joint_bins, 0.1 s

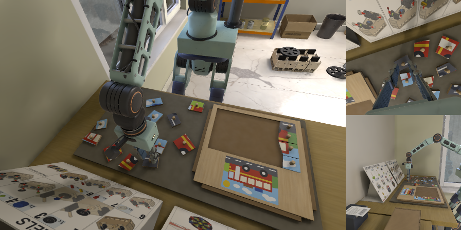R joints 6 55 5 72 -5 53 3, 647 -39 63, 1 0 -100, -6 -100 0, 31. Torso joints 368. Base. Camera 825 151 576, -57 -25 -78, -32 94 -7

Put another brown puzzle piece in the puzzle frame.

128 130 128 128 128 127 128 56 128 128 128 128
